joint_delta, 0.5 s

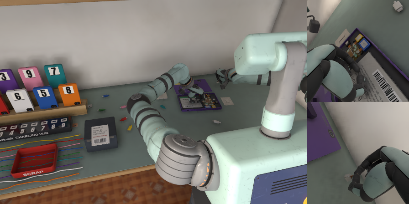R joints 84 61 -71 95 45 -66 78, 711 -218 28, 37 -21 -90, 92 20 33, 0, tips 15 34 89, 16 44 91, 6 38 53. L joints 89 33 -62 72 125 -78 -25, 577 -28 5, 0 0 -100, 13 99 0, 1, tips 14 -29 90, 15 -49 90, 5 -36 60. Torso joints 126. Base. Camera -176 375 683, 75 -18 -63, -23 -97 1

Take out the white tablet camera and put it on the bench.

R467451538511473280716500t501504498i501497497m500500500 L499499499499499501500501t500500501i500500500m500500500 B500500500
